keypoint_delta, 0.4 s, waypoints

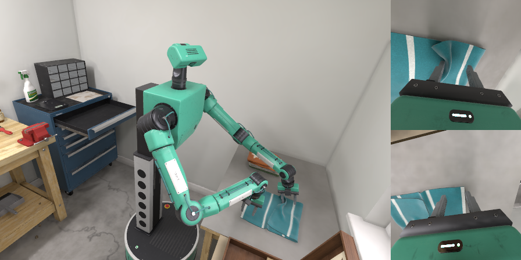R 372 868 769, -1 100 0, -91 -1 40, 48. L 659 902 894, 30 95 -13, 86 -32 -39, 56. Base. Camera 1740, 5 47 88, 99 -10 0

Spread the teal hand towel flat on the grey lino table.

R500500500 L518500492507494497509500496 B500500500
